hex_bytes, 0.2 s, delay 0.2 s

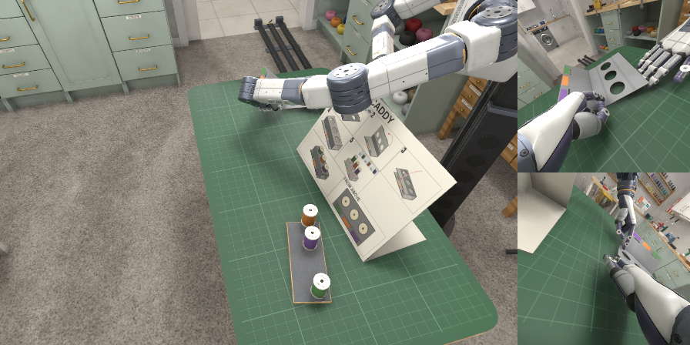R 288 832 987, -11 99 1, -99 -11 0, 30, tips 56 104 74, 27 144 97, 4 153 103, -17 145 98, -40 122 85. L 61 805 943, 32 95 -3, -7 -1 -100, 0, tips 33 -78 94, 30 -111 121, 5 -40 64, -10 -38 59, -22 -38 55. Base. Camera 1593, 0 76 65, 100 0 0

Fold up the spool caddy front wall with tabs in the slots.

7FB82971C8B58057ECAF18008008008008008008008008008008008008008008007F280E817800800800FFF800800800800800800800800800800800800800800800800800800
